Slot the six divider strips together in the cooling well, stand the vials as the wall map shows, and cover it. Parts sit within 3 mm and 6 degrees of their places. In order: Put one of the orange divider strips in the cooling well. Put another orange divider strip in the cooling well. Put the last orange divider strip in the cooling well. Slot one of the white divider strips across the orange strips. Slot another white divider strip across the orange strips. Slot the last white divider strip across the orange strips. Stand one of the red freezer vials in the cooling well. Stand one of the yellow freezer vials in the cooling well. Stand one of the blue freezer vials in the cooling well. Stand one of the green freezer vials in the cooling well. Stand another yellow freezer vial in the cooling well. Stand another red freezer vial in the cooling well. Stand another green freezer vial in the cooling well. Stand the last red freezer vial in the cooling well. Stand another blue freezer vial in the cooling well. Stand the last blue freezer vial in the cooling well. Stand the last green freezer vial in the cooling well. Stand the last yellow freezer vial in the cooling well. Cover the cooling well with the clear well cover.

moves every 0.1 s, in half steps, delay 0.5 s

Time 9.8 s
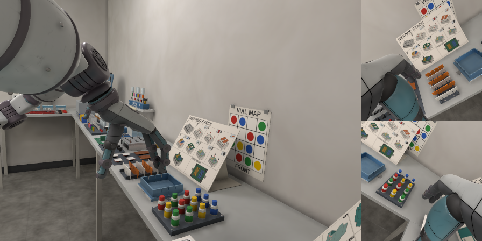C509 R475550385500600500587500550119t521486652i530630654m506630655e426476261 L417539514500600500414500449119t522514652i530370654m506370654e302546529

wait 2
B501503500
B502506500
B503509500
B503511501
B504514501
B505517501
B506520501
B507523501
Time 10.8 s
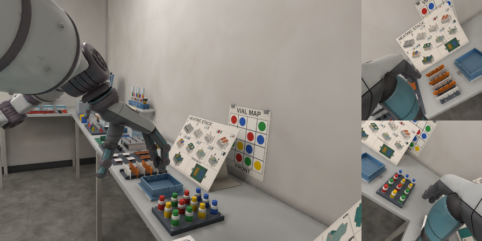C509 R475550387500600500587500550119t521486652i530630654m506630655e426476263 L417539516500600500414500449119t522514652i530370654m506370654e302546531

B508525501
B508527502
B509529502
B510532502
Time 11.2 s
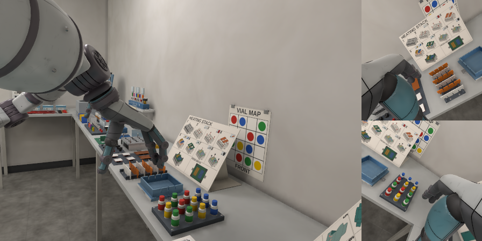C509 R473550394500600500587500550119t521486652i530630654m506630655e425476270 L415539523500600500414500449119t522514652i530370654m506370654e299546538

B510534501
B510535502
B511537502
B512538502
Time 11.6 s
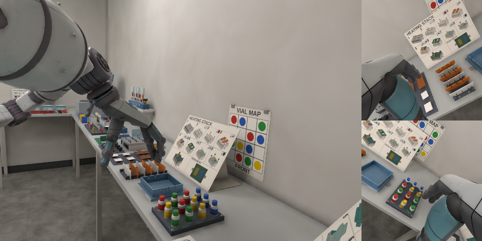C509 R471550406500600500586500550119t521486652i530630654m506630655e423476281 L411539535500600500414500449119t522514652i530370654m506370654e296546549

B512540502
B512540502
B513541502
B513542502
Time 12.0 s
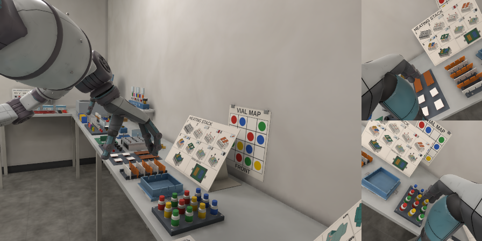C509 R467550421500600500586500551119t521486652i530630654m506630655e419476296 L407539550500600500414500448119t522514652i530370654m506370654e291546563

B513543503
B513543503
B513543502
B513543502
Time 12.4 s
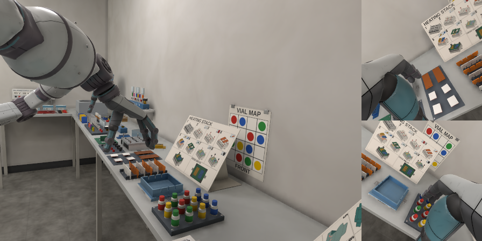C509 R462550439500600500586500551119t521486652i530630654m506630655e416476313 L402539567500600500415500448119t522514652i530370654m506370654e286546580

B512542502
B512541503
B512541502
B512540502
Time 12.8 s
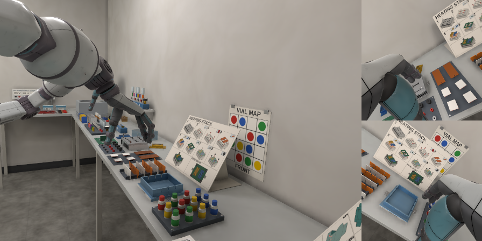C509 R458550458500600500586500552119t521486652i530630654m506630655e412476332 L396539586500600500415500447119t522514652i530370654m506370654e281546597

B512539502
B512537502
B511536502
B510534502
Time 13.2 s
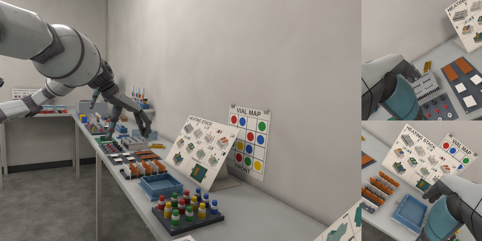C509 R453550476500600500585500552119t521486652i530630654m506630655e408476350 L391539603500600500415500447119t522514652i530370654m506370654e275546614

B510532502
B509530501
B508528501
B508526501
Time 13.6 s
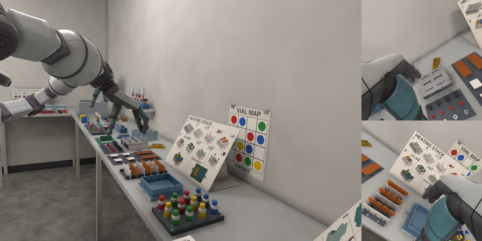C509 R449550493500600500585500553119t521486652i530630654m506630655e404476366 L386539620500600500416500446119t522514652i530370654m506370654e270546630

B507523502
B506521501
B505518501
B505515501
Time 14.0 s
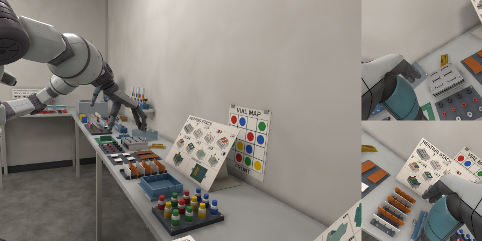C509 R445550506500600500585500553119t521486652i530630654m506630655e401476379 L382539633500600500416500446119t522514652i530370654m506370654e266546643

B504512501
B503510501
B502507500
B501504500
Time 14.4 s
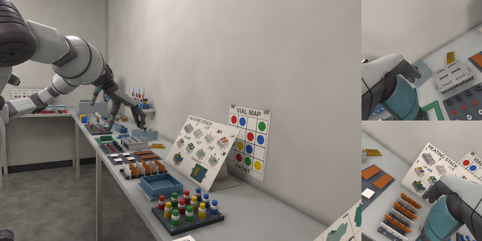C509 R442550515500600500585500553119t521486652i530630654m506630655e399476389 L378539642500600500416500446119t522514652i530370654m506370654e263546651

hold
hold
hold
hold
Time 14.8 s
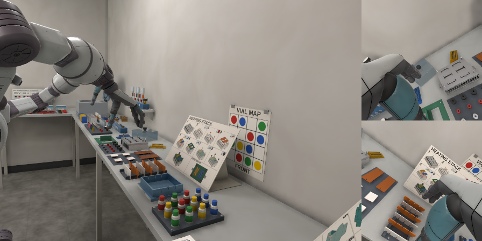C509 R441550520500600500584500554119t521486652i530630654m506630655e398476393 L377539647500600500416500445119t522514652i530370654m506370654e261546656

hold
hold
Ri499500500m500494500
Ri496500500m500465495
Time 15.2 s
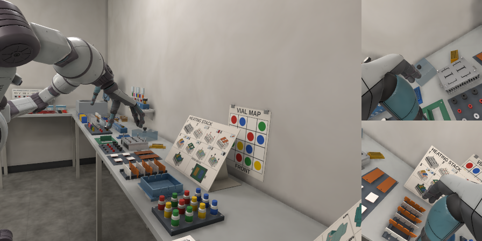C509 R441550520500600500584500554119t521486652i530630654m506630655e398476393 L377539647500600500416500445119t522514652i530370654m506370654e261546656

Ri494500499m501435470
Ri493500499m502438449
Rm503463447
hold
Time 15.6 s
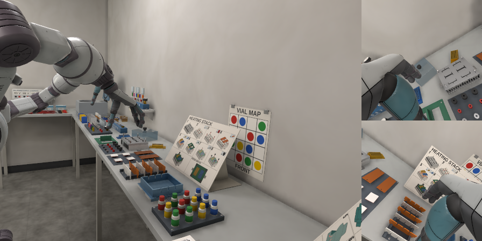C509 R441550520500600500584500554119t521486652i530630654m506630655e398476393 L377539647500600500416500445119t522514652i530370654m506370654e261546656

hold
Rm500499496
hold
hold
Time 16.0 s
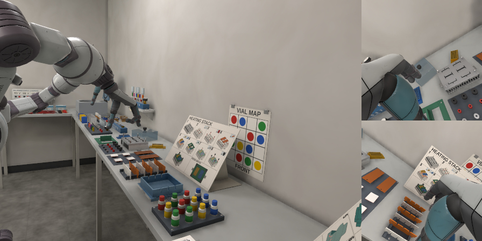C509 R441550520500600500584500554087t521486652i522629653m508557606e398476393 L377539647500600500416500445119t522514652i530370654m506370654e261546656

R504502501t500501500i500492502
R509504503500502500500t500504501i500488502
R516508505t500508501i500486501
R522512510501504497500t500510501i500488500
R527516513501504497500t500511500i500490500
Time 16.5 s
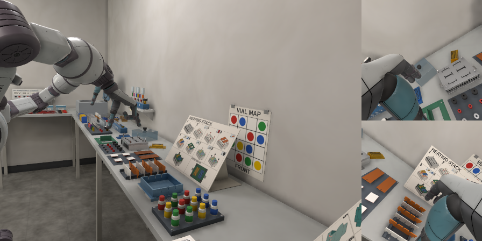C509 R441550520500600500584500554085t521486652i522629653m508554593e398476393 L377539647500600500416500445119t522514652i530370654m506370654e261546656

R531518513501504497500t500510500i500490500
R533518513501506497500t500510500i500490500
R533518513t500511500i500489500
R533520513503506497500t500511500i500489500
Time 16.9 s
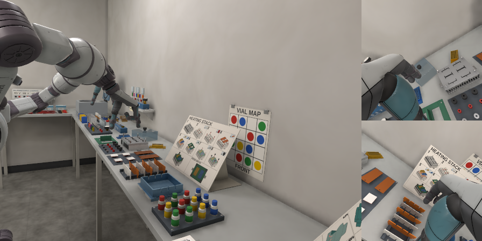C509 R444551521501600500585499552069t522494653i522613654m508554593e399476395 L377539647500600500416500445119t522514652i530370654m506370654e261546656

R533520513503506497500t499511500i500489500
R533520513501506497500t500511500i501489500
R533520513501504497500t500511500i501489500
R534520515501506497500t500510500i501489500
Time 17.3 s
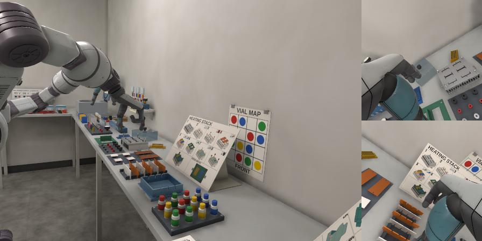C509 R450555524502600501587498549050t522507653i522601654m508554593e402475400 L377539647500600500416500445119t522514652i530370654m506370654e261546656

R533522513503506497500t500510500i501489500e528524514
R531522513503506497500t500510500i501491500e535538506
R533524511t500510500i500496500e532534509
R533522511501504497500t500511500i500497500
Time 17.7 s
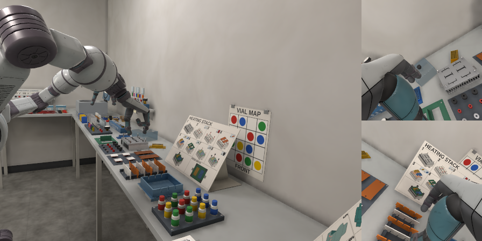C509 R457559526503600502589496546032t521519653i522589655m508554593e404475403 L377539647500600500416500445119t522514652i530370654m506370654e261546656

R531522513501506497500t500502499i500496499
R529524514501506497500t501512496i502484495m500500498
R529526512501506497500t500501500i500500501m500500501
R531526511503506497500t500501501i499505502m500500501e523526512
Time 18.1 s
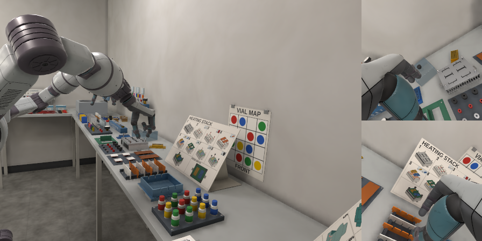C509 R464564529505600503590494542012t521533653i524576655m508554593e410481407 L377539647500600500416500445119t522514652i530370654m506370654e261546656

R531526511503506497500e531542505
R530528509501504497500t501505499i501496498m500500499e528538508
R528528510501504497500t500502500i500501500m500501500
R526528511501506497500m501500500
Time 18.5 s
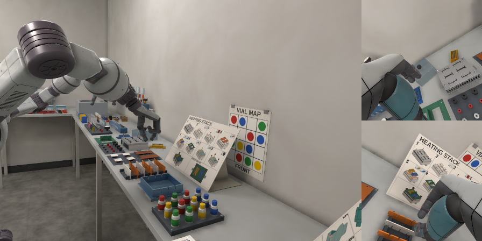C509 R470569532506600503592493539000t522543651i525566652m508554592e413482412 L377539647500600500416500445119t522514652i530370654m506370654e261546656

R524530509501506497500m500500501
R522532510501506497500
R521536508503506497500e522530510
R517536507e527546500
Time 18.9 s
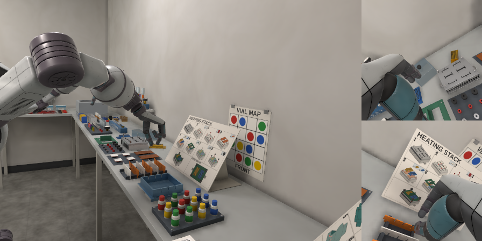C509 R477574534508600505593491535000t522543652i525571654m508554592e418489415 L377539646500600500416500445119t522514652i530370654m506370654e261547656

R513534502501504497500e523540499
R509528501501504497500
R505520503
R501514502502502499500
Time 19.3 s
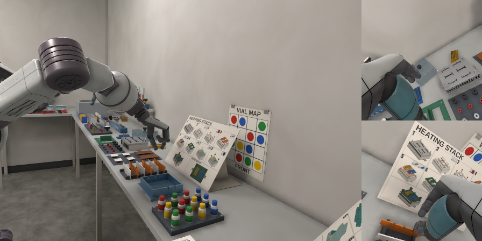C509 R481580536510599505594489531002t522542653i524574655m508554593e422492419 L377539647500600500416500445119t522514652i530370654m506370654e261547656

R501508502
hold
R500502500
hold
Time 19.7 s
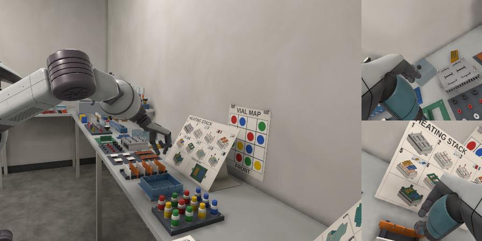C509 R483587536511599506595488529002t522542653i524574655m508554593e425497419 L377539647500600500416500445119t522514652i530370654m506370654e261546656

hold
R498512494
R499522490499500498500
R499528490
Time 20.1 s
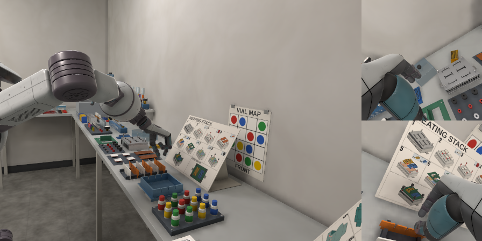C509 R484588537511599506595488528002t522542653i524574655m508554593e425498420 L377539647500600500416500445119t522514652i530370654m506370654e261546656

R499524496
R500530500
R500538500
R502538499
R502528499
